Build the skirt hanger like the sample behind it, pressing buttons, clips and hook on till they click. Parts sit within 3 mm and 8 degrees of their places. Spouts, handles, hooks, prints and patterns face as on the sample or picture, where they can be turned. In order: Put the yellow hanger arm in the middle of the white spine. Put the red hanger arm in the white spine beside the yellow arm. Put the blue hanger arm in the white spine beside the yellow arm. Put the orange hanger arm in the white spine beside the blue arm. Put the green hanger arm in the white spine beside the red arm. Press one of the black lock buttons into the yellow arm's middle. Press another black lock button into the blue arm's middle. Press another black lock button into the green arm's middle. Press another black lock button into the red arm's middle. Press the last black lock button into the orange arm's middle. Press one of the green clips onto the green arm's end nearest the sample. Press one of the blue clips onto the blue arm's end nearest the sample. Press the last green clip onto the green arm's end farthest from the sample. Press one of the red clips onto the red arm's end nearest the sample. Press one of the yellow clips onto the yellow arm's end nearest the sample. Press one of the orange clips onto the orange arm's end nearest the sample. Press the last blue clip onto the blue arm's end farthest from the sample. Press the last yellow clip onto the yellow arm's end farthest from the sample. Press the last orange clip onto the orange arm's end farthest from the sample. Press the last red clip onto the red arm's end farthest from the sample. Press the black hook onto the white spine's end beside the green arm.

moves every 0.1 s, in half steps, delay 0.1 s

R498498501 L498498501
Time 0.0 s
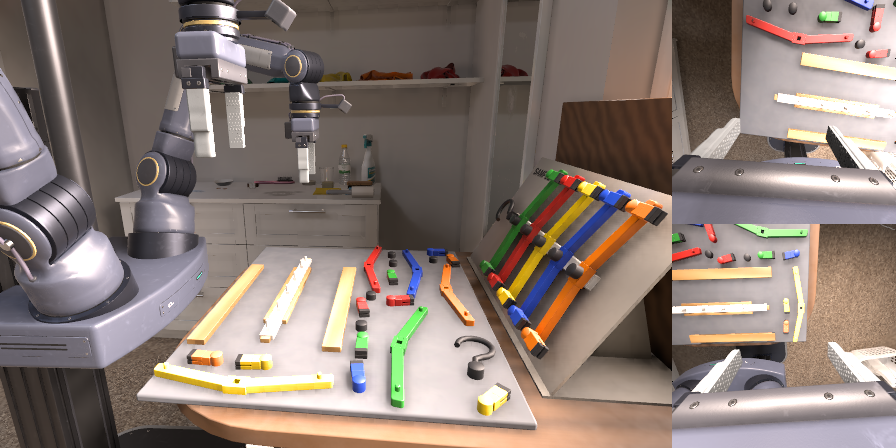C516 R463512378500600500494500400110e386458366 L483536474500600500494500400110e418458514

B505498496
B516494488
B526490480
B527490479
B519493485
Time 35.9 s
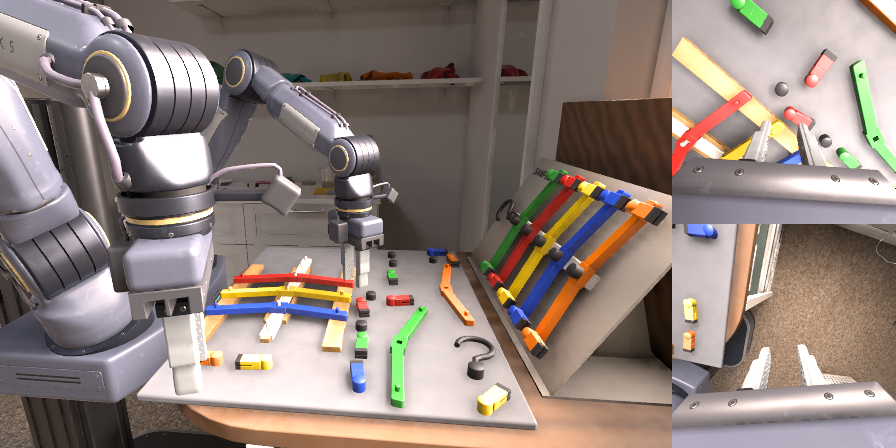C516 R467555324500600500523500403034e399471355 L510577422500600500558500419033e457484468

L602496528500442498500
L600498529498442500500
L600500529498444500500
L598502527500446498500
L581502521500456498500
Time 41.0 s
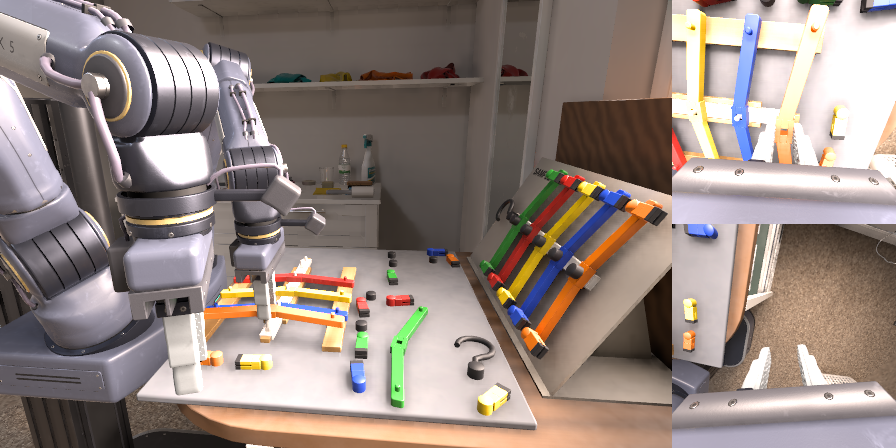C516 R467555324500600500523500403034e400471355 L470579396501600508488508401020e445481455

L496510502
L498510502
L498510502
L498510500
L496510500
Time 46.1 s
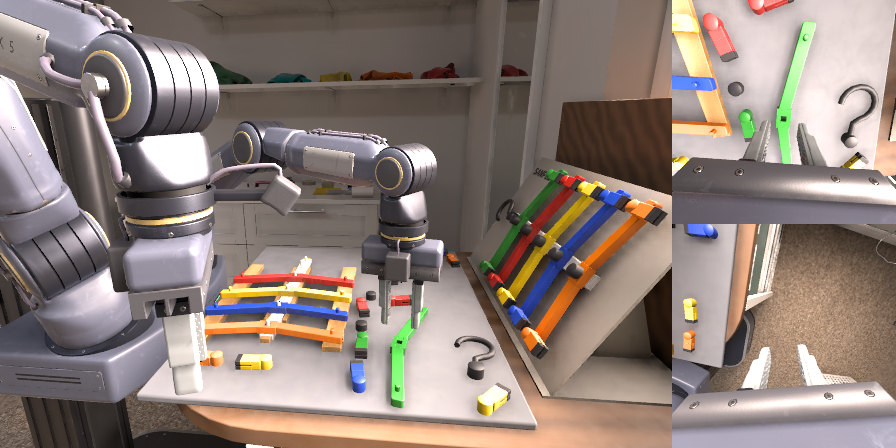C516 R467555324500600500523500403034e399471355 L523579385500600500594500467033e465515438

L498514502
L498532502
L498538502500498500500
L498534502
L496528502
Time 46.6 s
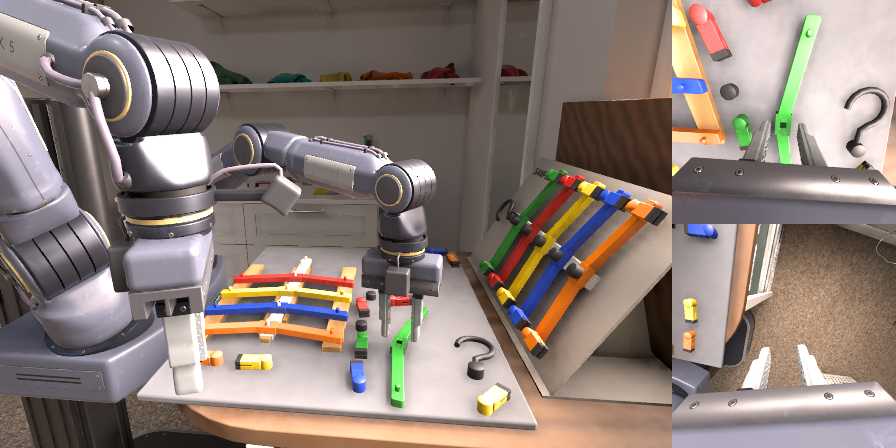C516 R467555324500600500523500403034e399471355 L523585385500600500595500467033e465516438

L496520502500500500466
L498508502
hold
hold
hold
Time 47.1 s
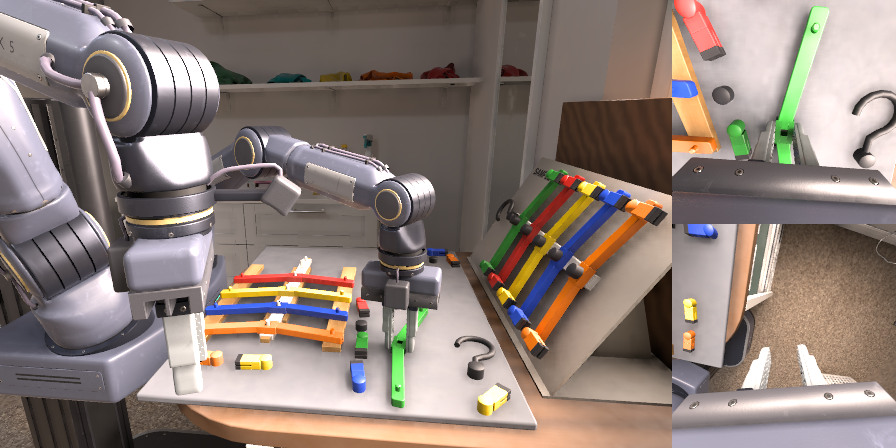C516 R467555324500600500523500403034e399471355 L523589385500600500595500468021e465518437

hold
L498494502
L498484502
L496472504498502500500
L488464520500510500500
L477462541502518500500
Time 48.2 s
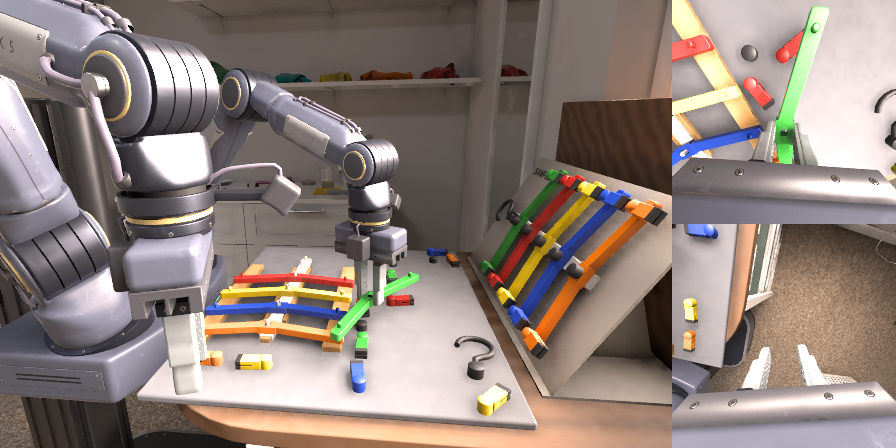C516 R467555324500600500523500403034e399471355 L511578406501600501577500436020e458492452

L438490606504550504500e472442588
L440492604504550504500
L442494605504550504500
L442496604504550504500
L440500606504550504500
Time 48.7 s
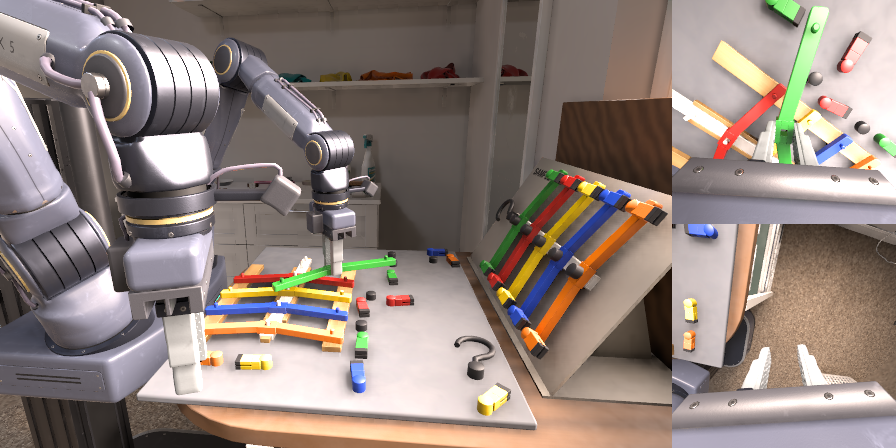C516 R467555324500600500523500403034e399471355 L495576434501600504538504408020e449476476

L441502600504548504500
L443504597504548504500
L451506584502542504500
L462508567502532502500
L475510543502520502500
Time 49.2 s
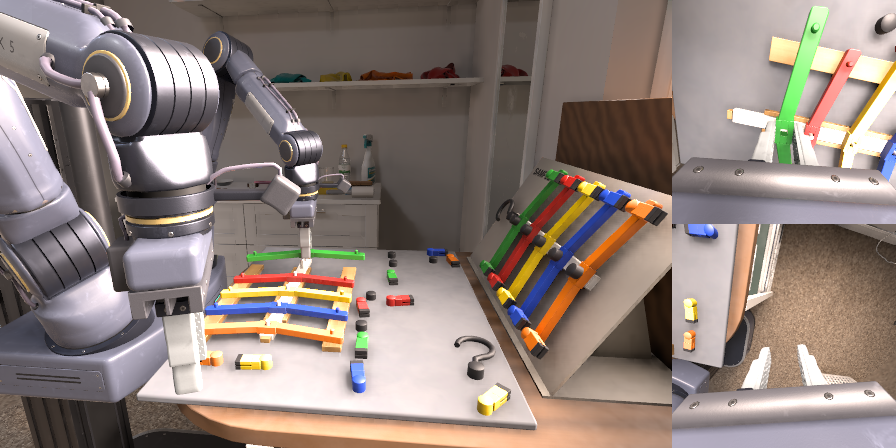C516 R467554324500600500523500403034e400471355 L481577458501600506496506400020e437470496

L483510526502512502500
L493506511
L496502504500502500500
L498500502
hold
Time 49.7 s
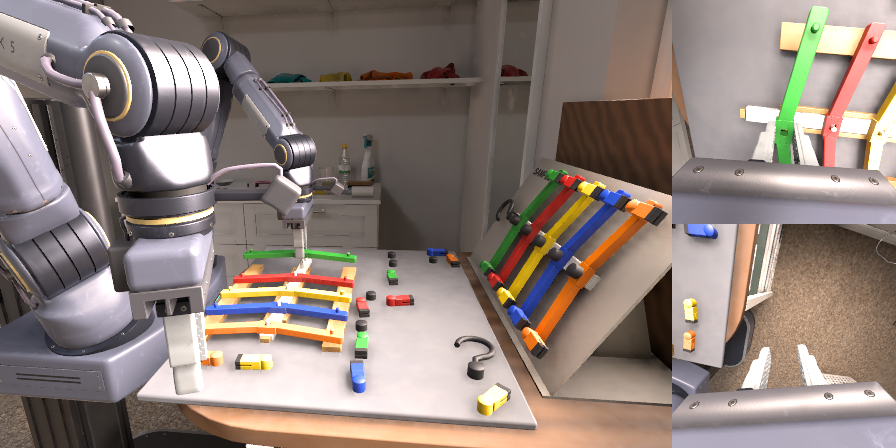C516 R467555324500600500523500403034e400471355 L478579463501600507488507401020e435469500

hold
L498502502500500502500
L496506502
L498508502500500502500
L498510502
L498510500
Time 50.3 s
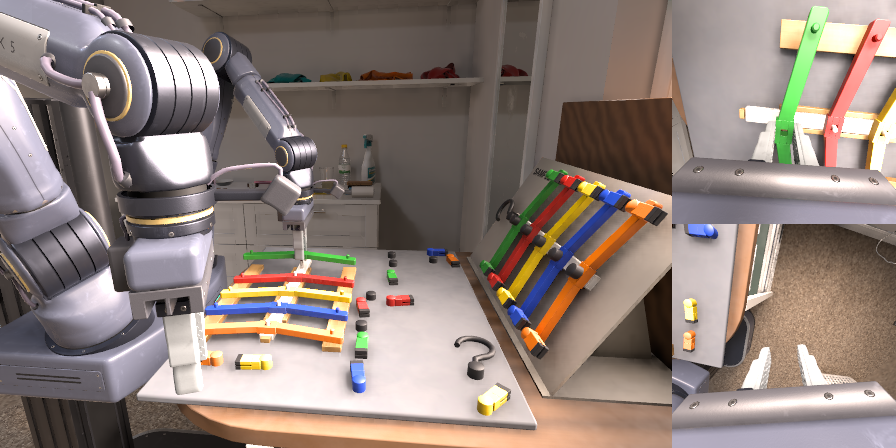C516 R467555324500600500523500403034e400471355 L478580464499600508487507401020e436469499

L496510500
L496510500
L496510498
L496510498
L496510498
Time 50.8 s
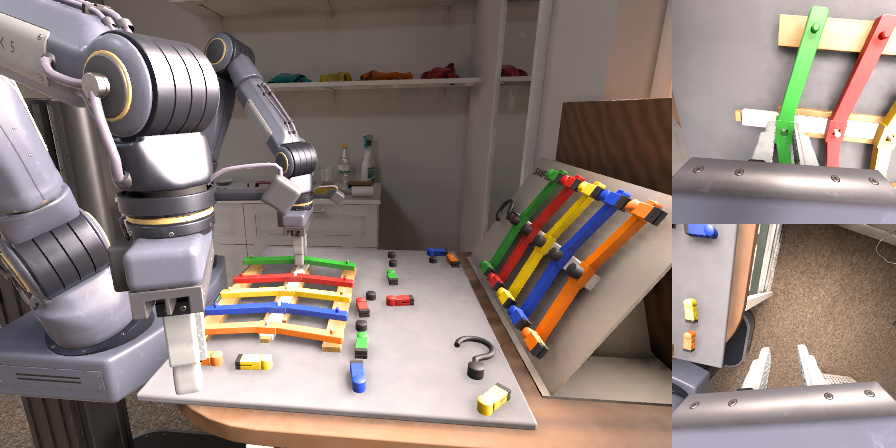C516 R467555324500600500523500403034e400471355 L478583463499600508488508401020e438470498

L498506498
L500502498
L504500498
hold
L502502498
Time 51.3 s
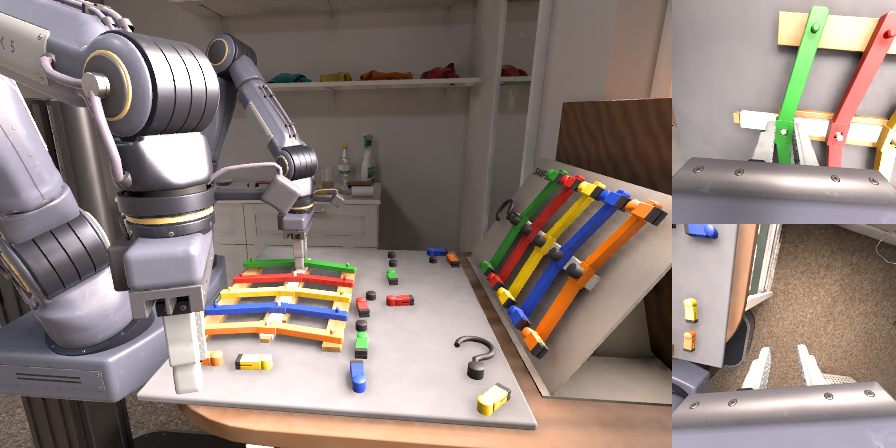C516 R467554324500600500523500403034e400471355 L478585463499600508488508401020e439470497

L500500498496500498500
L498502498494500499500
L498502500492500501500
L498504500490500501500
L498504502490500501500
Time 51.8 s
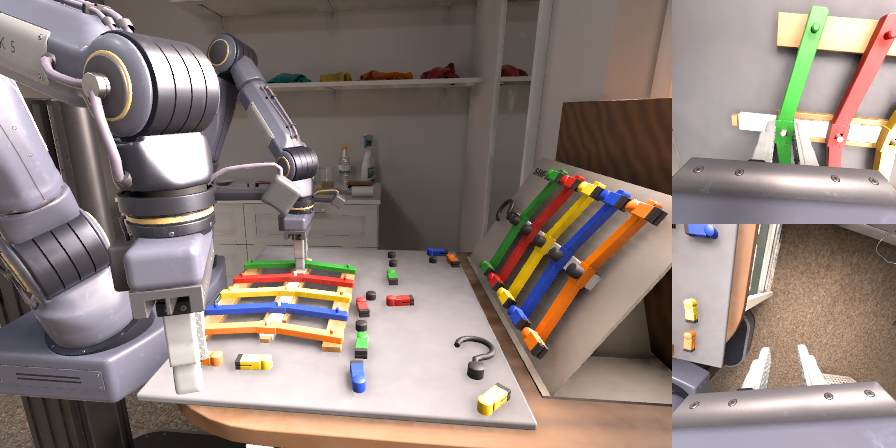C516 R467554324500600500523500403034e400471355 L478586463499600505488504401020e439471498

L498504502494500501500
hold
hold
L498500500500500502513
hold
hold
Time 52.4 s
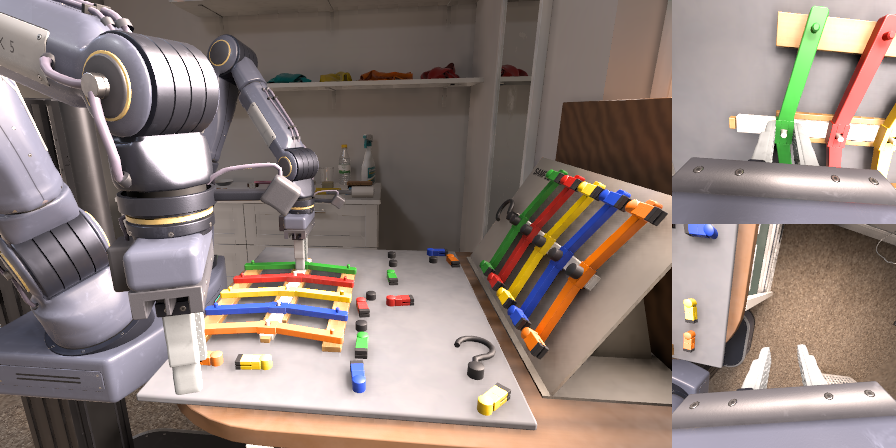C516 R467555324500600500523500403034e400471355 L478586463499600499488499401020e439471500

hold
hold
hold
L498498502
L498486502
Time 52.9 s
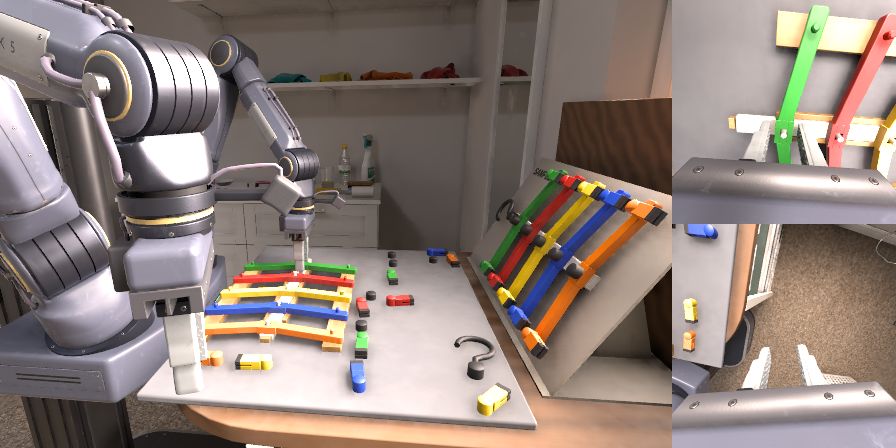C516 R467555324500600500523500403034e400471355 L478586463499600500488500401033e439471500

L500472500500502500500
L513466486500512500500
L529470472500524500500
L549478454500540500500
L565484438500554500500
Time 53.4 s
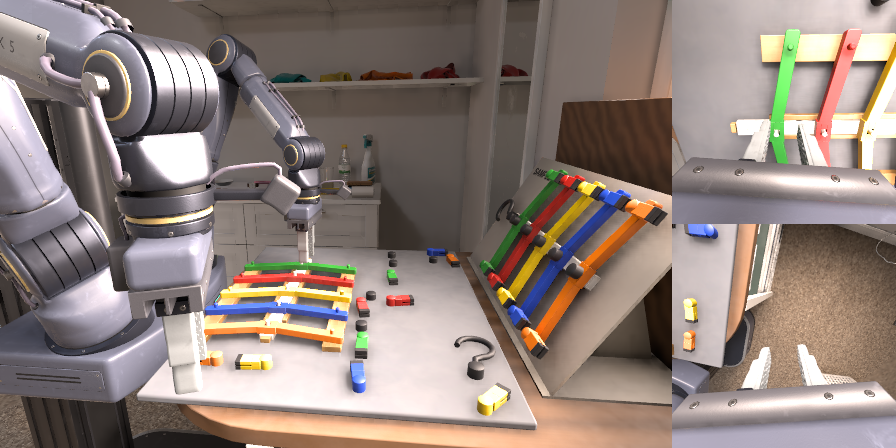C516 R467554324500600500523500403034e400471355 L483580459499600500475500403033e438471501

L576488429498562498500
L580490426498564498500
L578494426500564498500
L576498427500564498500
L567502438500556498500
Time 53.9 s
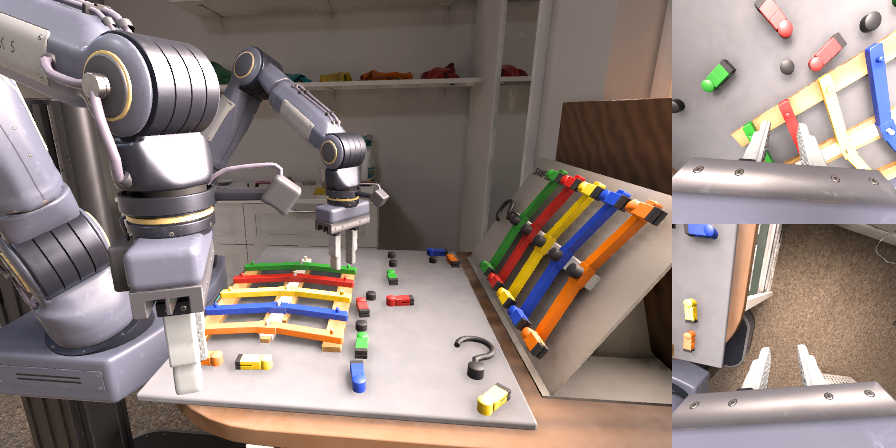C516 R467555324500600500523500403034e399471355 L504577439499600500425499434033e455479490

L553504454498542498500
L536504468498530498500
L520506482500518498500
L509504491500510498500
hold
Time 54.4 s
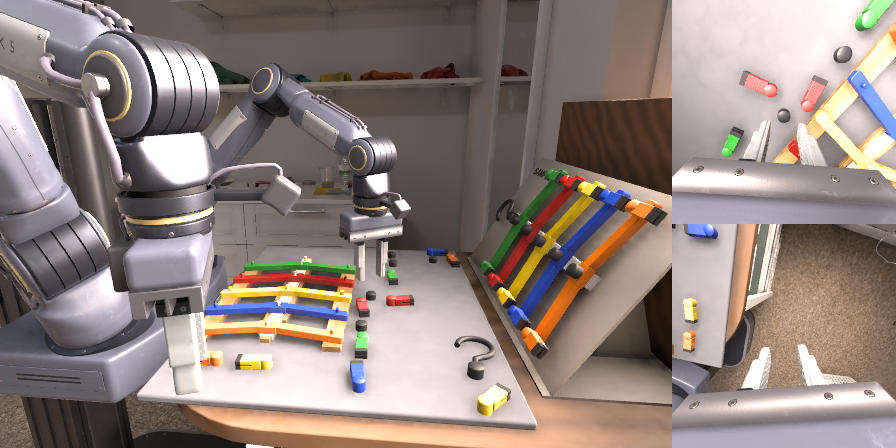C516 R467555324500600500523500403034e399471355 L515579429499600500408500460033e466489482

hold
hold
L498514502
L498530502
L498538502
L500534500
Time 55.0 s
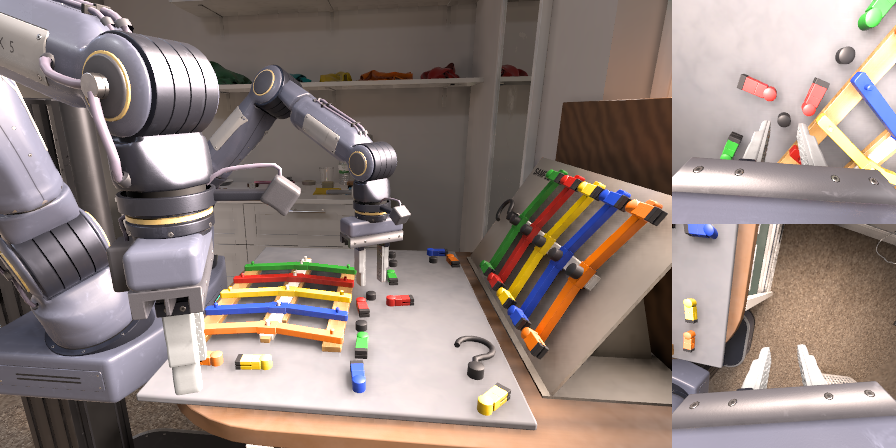C516 R467555324500600500523500403034e399471355 L515582428500600500408500461033e467490481

L498526500
L498520502
L498510502
hold
hold
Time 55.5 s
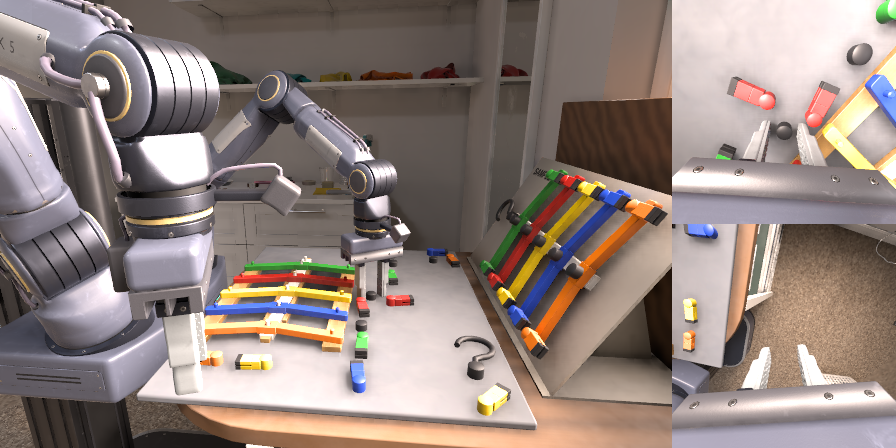C516 R467555324500600500523500403034e399471355 L515589428500600500408500461033e469492479

L498498502500500500466
hold
hold
hold
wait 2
L498496502
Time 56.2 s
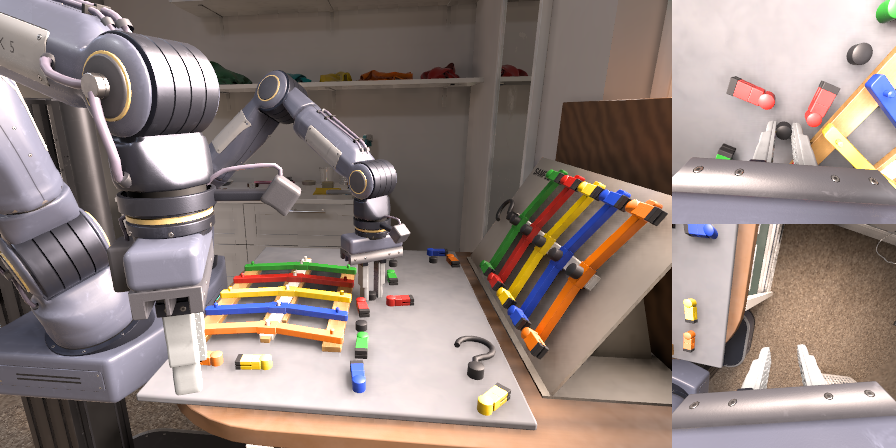C516 R467555324500600500523500403034e399471355 L515589428500600500408500461018e469492479

L498484502
L496472502
L486462502
L470458502
L446460502
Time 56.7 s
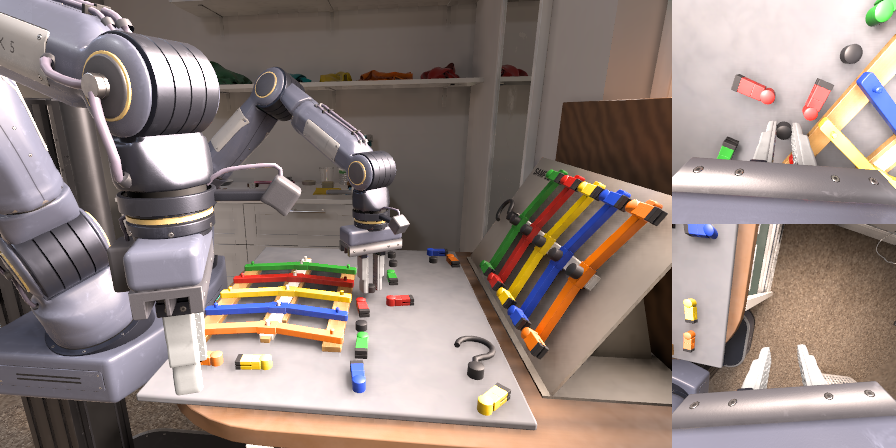C516 R467555324500600500523500403034e399471355 L514584429500600500408500461018e467490481

L422466505
L408476505
L404484503
L404492503
L408498505
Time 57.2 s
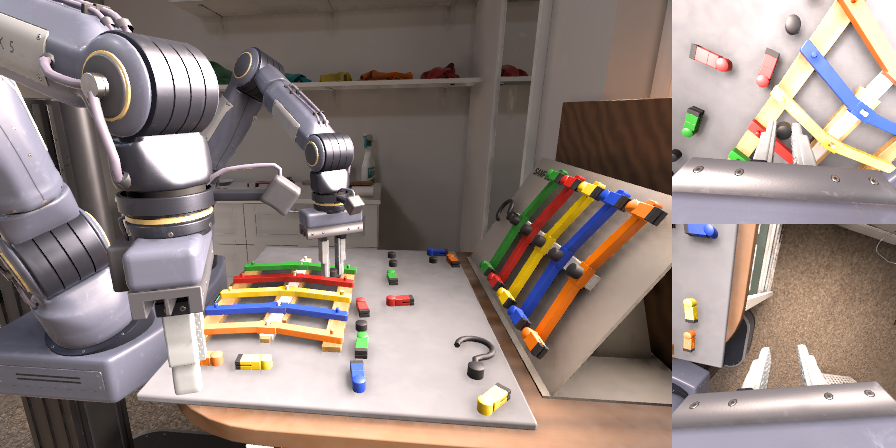C516 R467555324500600500523500403034e399471355 L494576429500600500408500461018e455479486

L418504506
L436508503
L460512503
L478512503
L490508503
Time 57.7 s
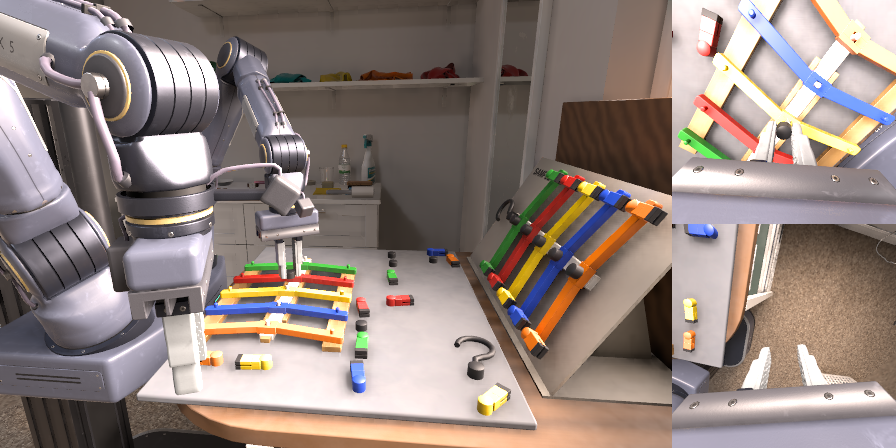C516 R467555324500600500523500403034e400471355 L475578430500600500408500461018e447474487

hold
hold
hold
L498504500
L498508500502500500500
L498510502
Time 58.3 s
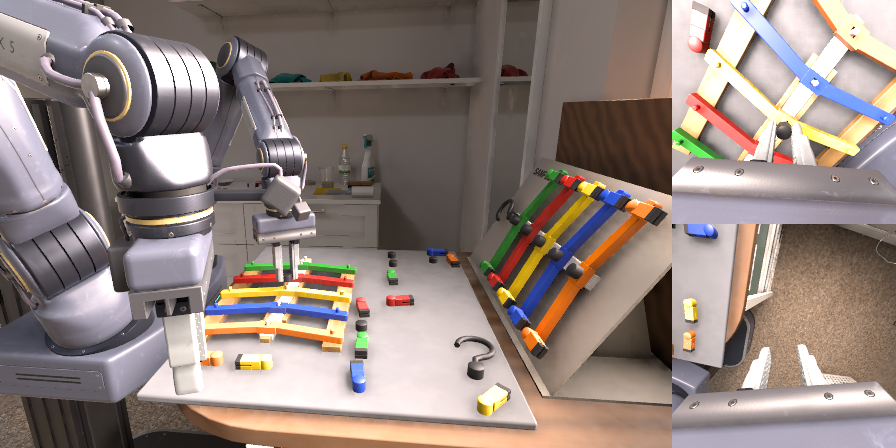C516 R467555324500600500523500403034e400471355 L474579430500600500408500461018e447474487

L500510502
hold
L498502504
L498500502
L500500500
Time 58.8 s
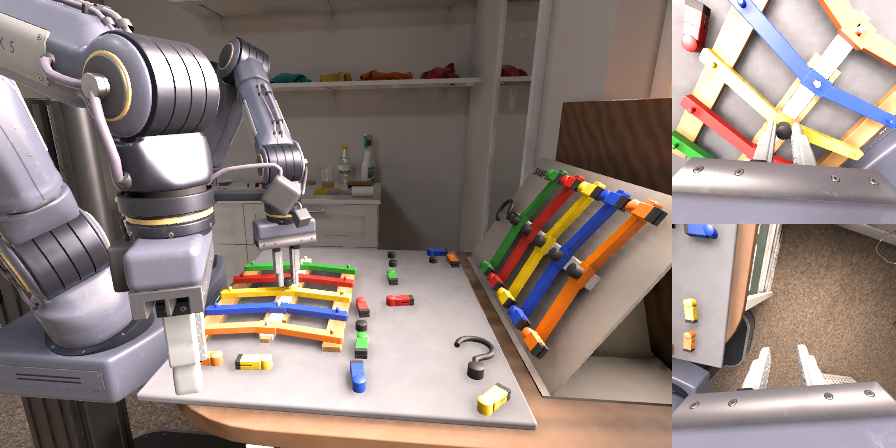C516 R467555324500600500523500403034e400471355 L474581430500600501408500461018e448475486

L500500498
L496500498
hold
L496500504
L496502504
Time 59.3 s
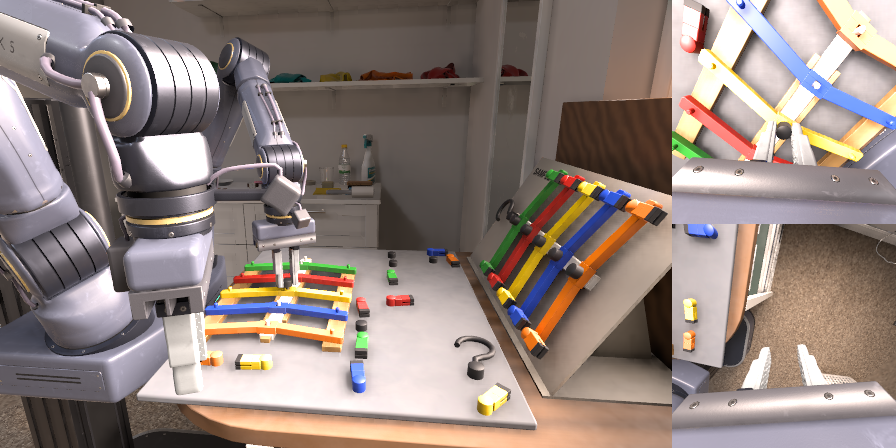C516 R467555324500600500523500403034e400471355 L474582429500600501408500461018e449475485

L498506502
L500510502
L500510502
L498510502
L498514502
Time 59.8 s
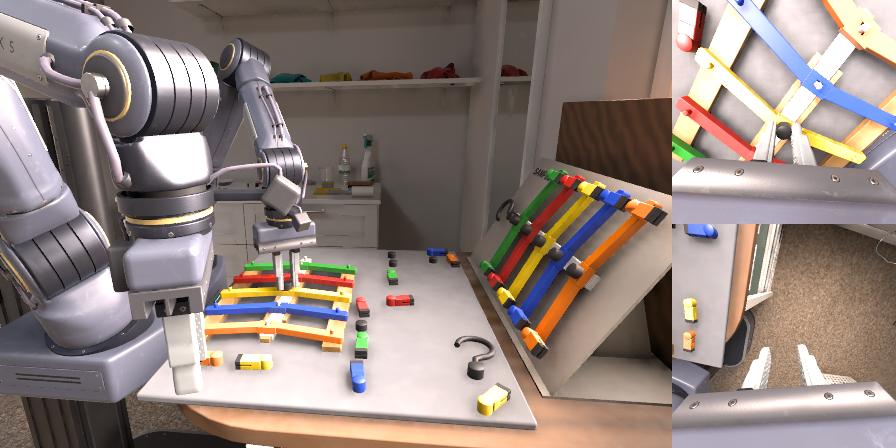C516 R467554324500600500523500403034e400471355 L474583429500600501408500461018e449475485

L498518502
L498520502
hold
L498520502500500502500
hold
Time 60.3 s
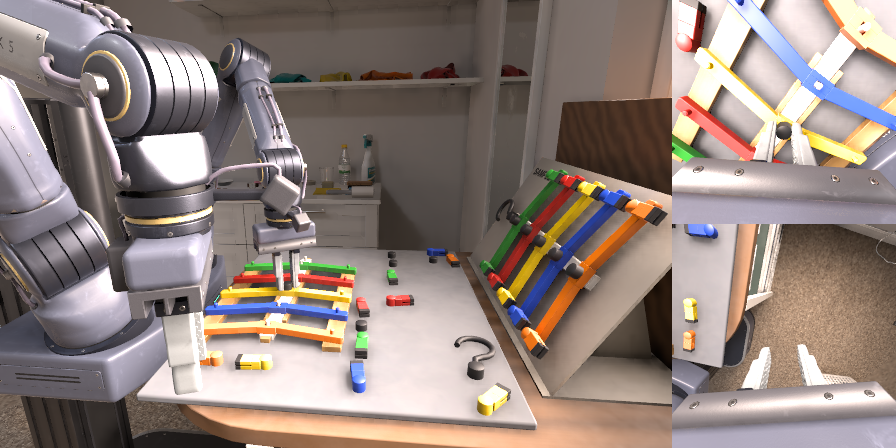C516 R467555324500600500523500403034e400471354 L474583429500600501408500461018e450475484

hold
L498514502
L498504502500500500514
L498500502
hold
hold
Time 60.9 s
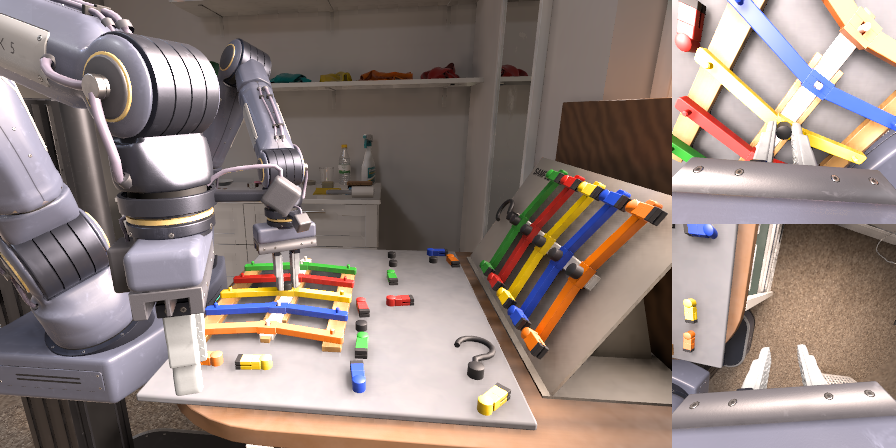C516 R467555324500600500523500403034e400471354 L474583429500600501408500461021e449476485

L498498502
L498488502
L498474500
L507468493
L522472481500500500494
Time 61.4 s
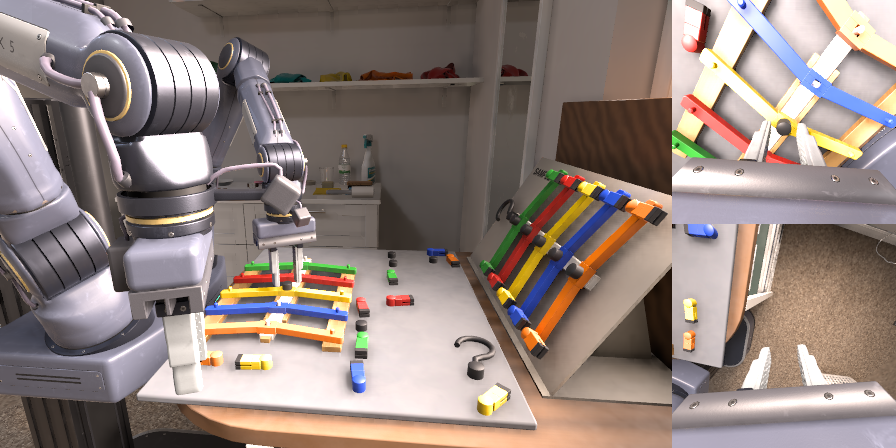C516 R467554324500600500523500403034e400471355 L474580429500600501408500461032e448475486

L540478467
L559484451
L570492441
L573498439498500498500
L575502439
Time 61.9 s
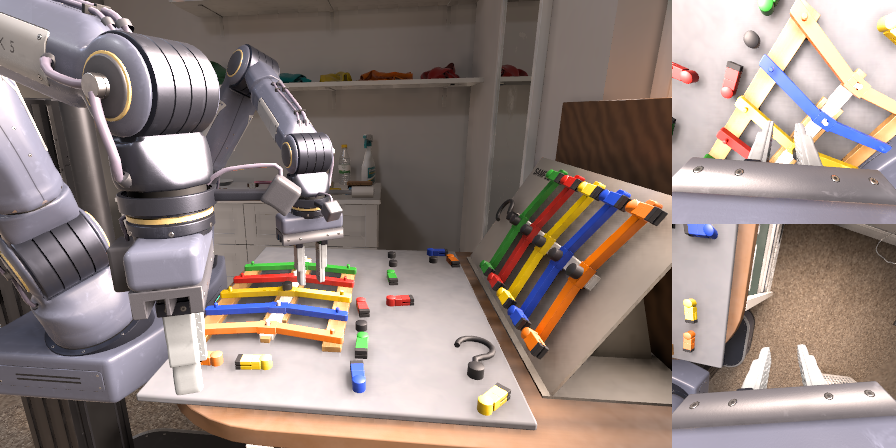C516 R467555324500600500523500403034e400471355 L489576417499600501408500461026e455479479

L573504439
L564506446
L553508455
L539508469
L524508481
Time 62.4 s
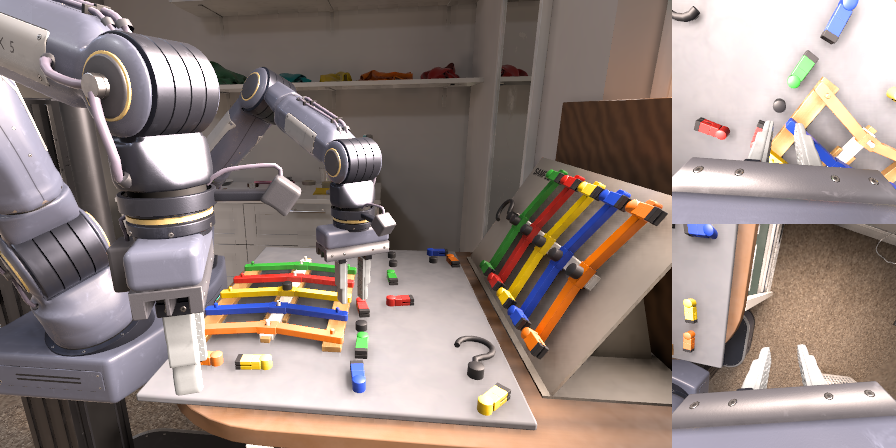C516 R467555324500600500523500403034e399471355 L506578402499600501408500461026e464492464

L511504493
hold
L500500502
hold
hold
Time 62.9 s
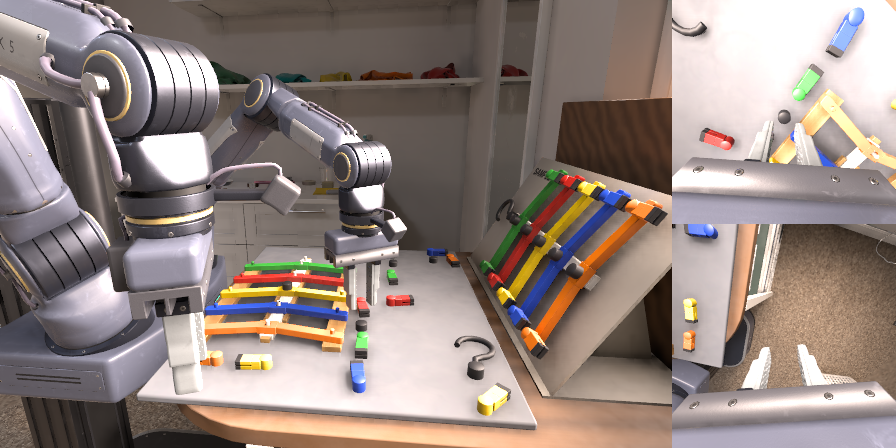C516 R467554324500600500523500403034e399471355 L509579400500600500408500461026e466496461

L498508500
L498524500
L498536502
L498536502
L498530500
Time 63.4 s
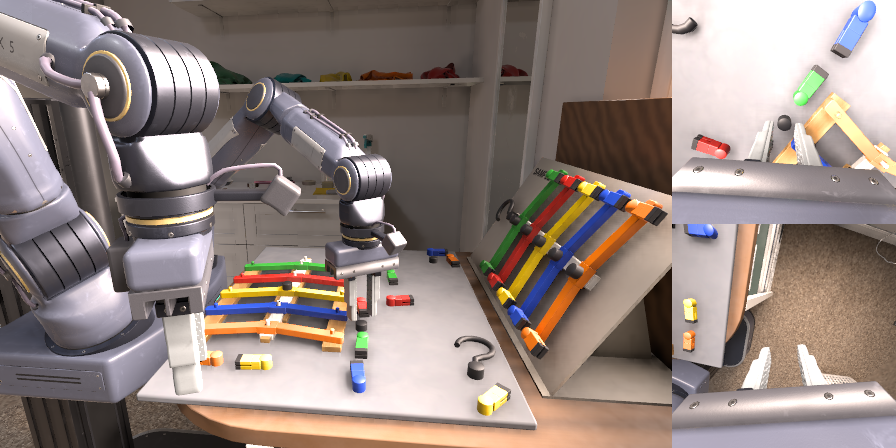C516 R467555324500600500523500403034e399471355 L509584400500600501408500461026e467497461

L498524500498500500474
L498514502
hold
hold
hold
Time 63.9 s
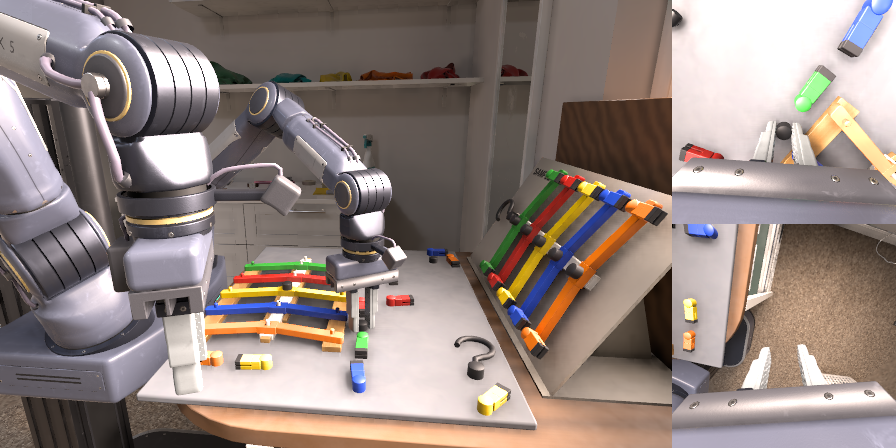C516 R467555324500600500523500403034e399471355 L509589400499600500408499461019e469499460

L498490502
L498476502
L488462503
L473454509
L444454521e474454533
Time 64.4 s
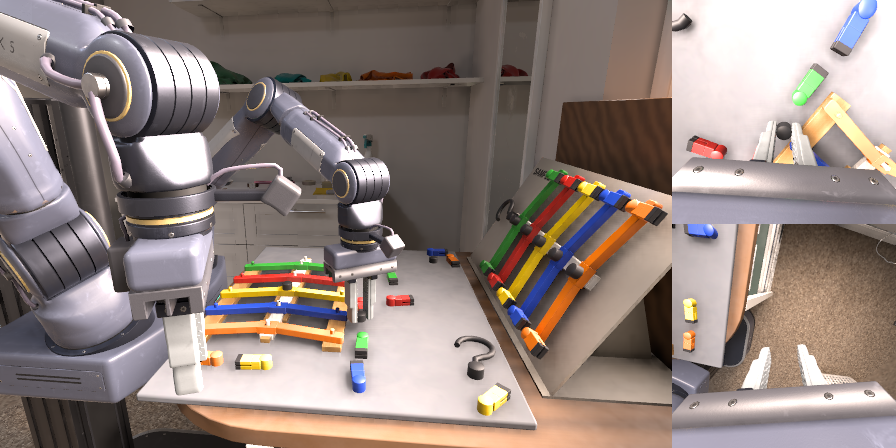C516 R467555324500600500523500403034e399471355 L507584400500600500408499461018e467497461

L415460532
L398472538
L388484539
L398496536
L415504530
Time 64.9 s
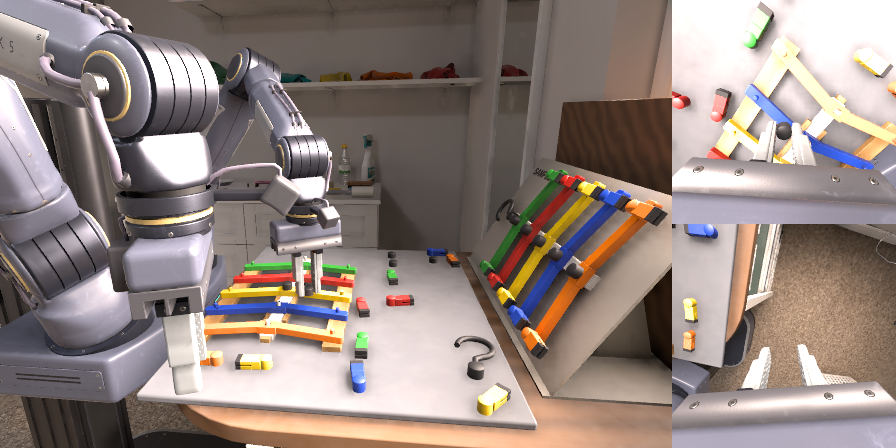C516 R467555324500600500523500403034e399471355 L483576409500600500408500461018e456482472

L444510521
L465514514
L483512508
hold
hold
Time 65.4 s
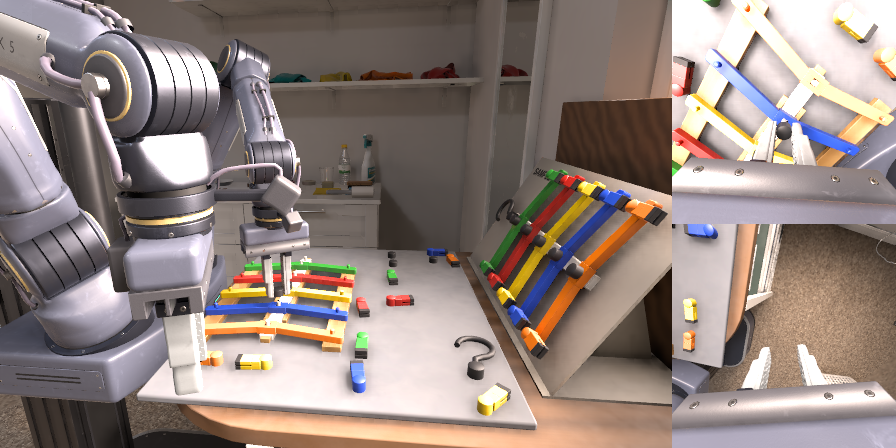C516 R467555324500600500523500403034e400471355 L472579413500600500408500461018e451477475

hold
L498502502
L498506500502500500500
L498510500
L498510502
L498508504
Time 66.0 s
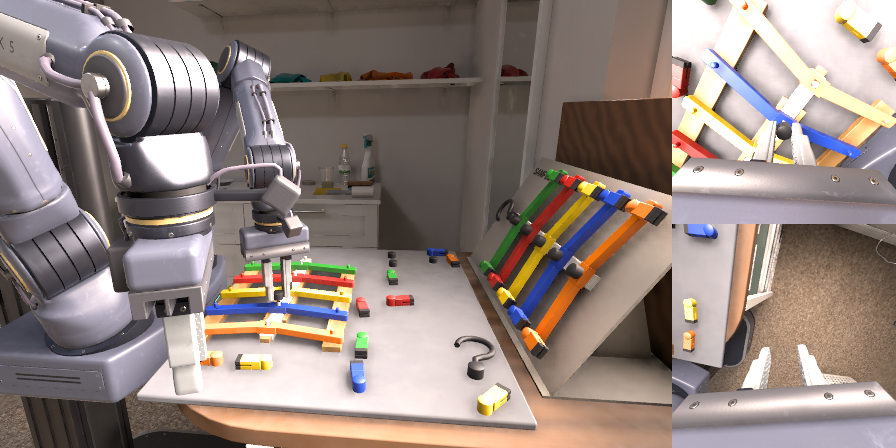C516 R467555324500600500523500403034e400471355 L472581413499600501408500461018e451478474

L498504504
hold
L500498500
L500498498
L496500498
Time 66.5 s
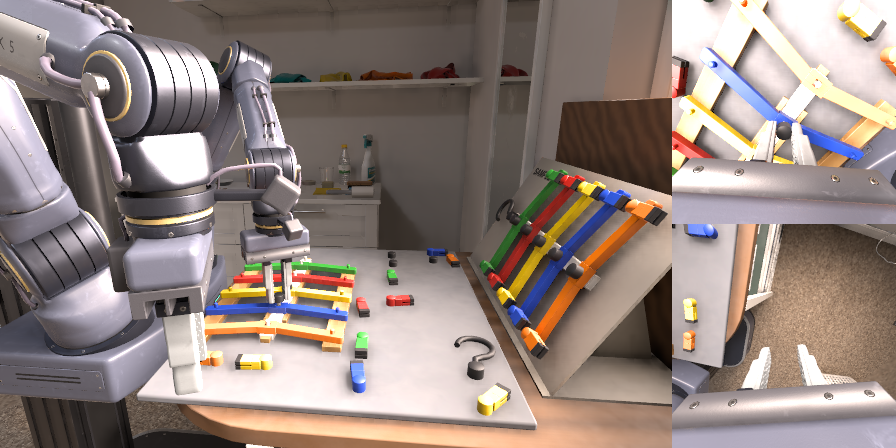C516 R467555324500600500523500403034e400471355 L472582413500600501408500461018e452478474

L494500501
L496500504
hold
L498506504
L500510502
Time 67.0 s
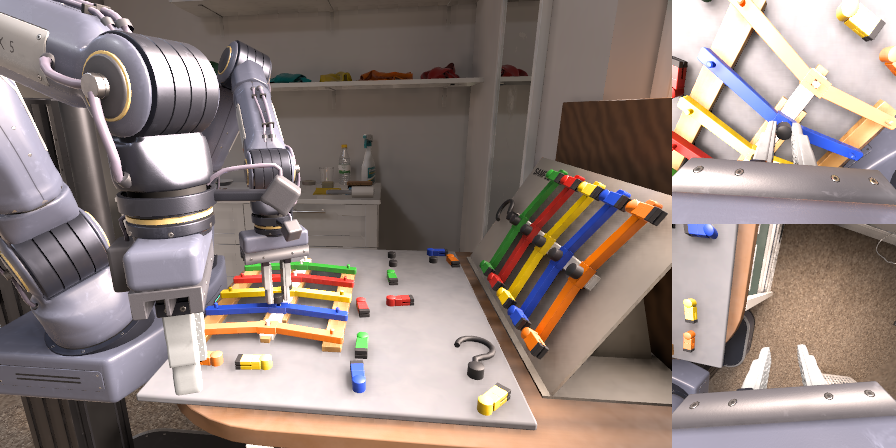C516 R467555324500600500523500403034e400471355 L472582413500600501408500461018e451478473

L498514502
L498512502
L498512502
L498516502
L498520502
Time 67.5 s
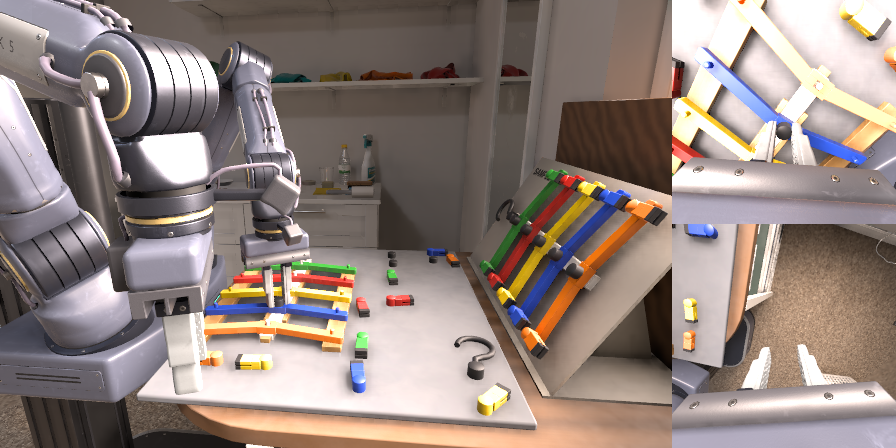C516 R467554324500600500523500403034e400471355 L472584413500600501408500461018e452479473

hold
hold
L498510502
L498502502500500500513
L498500502
hold
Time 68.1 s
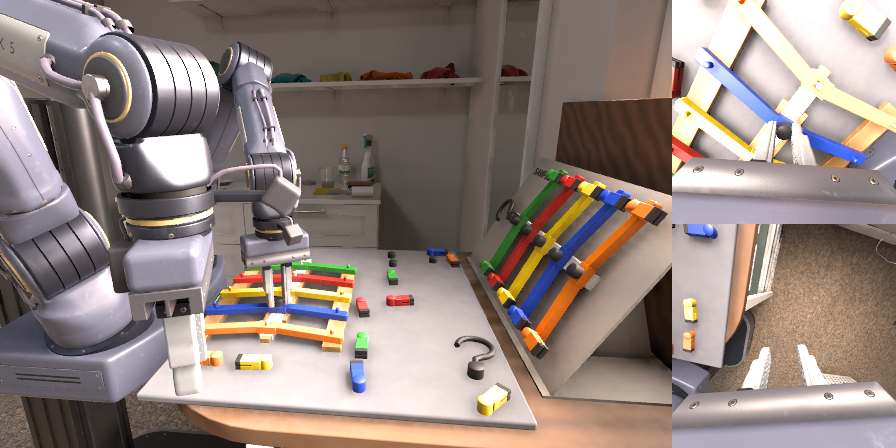C516 R467555324500600500523500403034e400471354 L472584413500600501408500461018e452479473

hold
hold
L498498502
L498494502
L498484502
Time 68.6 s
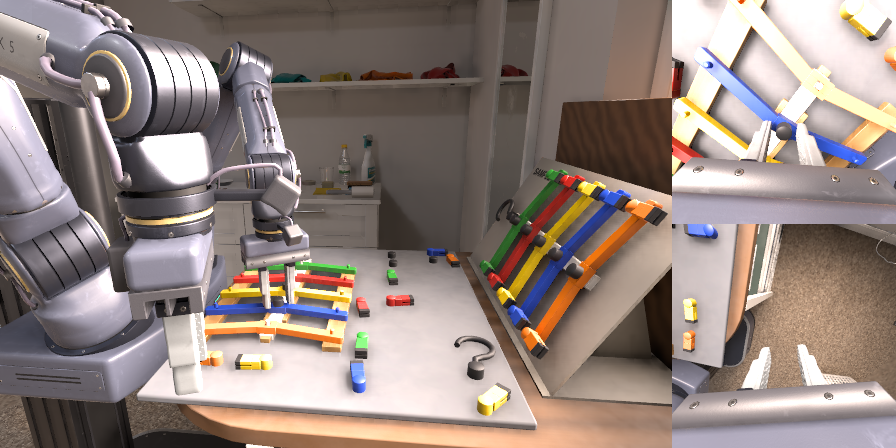C516 R467555324500600500523500403034e400471355 L472584413500600501408500461031e452479473

L500472504
L512462513500504500500
L525460527500510500500
L546468549500518500500
L562476565500524500500
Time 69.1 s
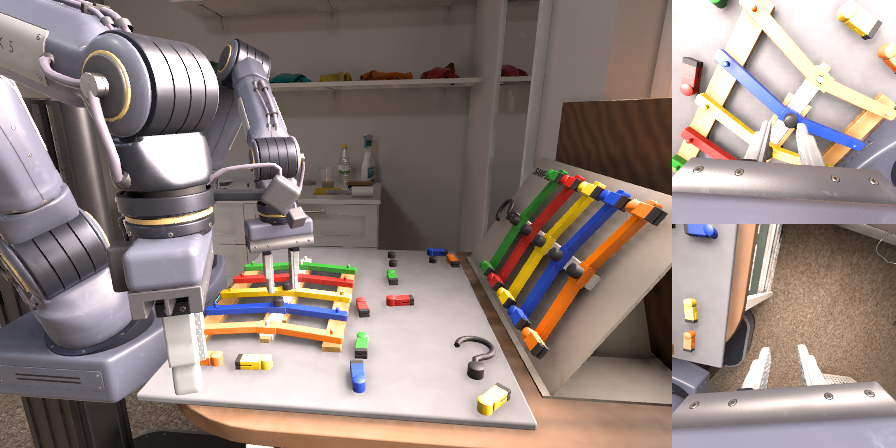C516 R467555324500600500523500403034e400471355 L475576415500600501407500464031e451477478

L571482572500528500500
L575488576500528500500
L578494577500528500500
L580496581500530500500
L576500578500530498500
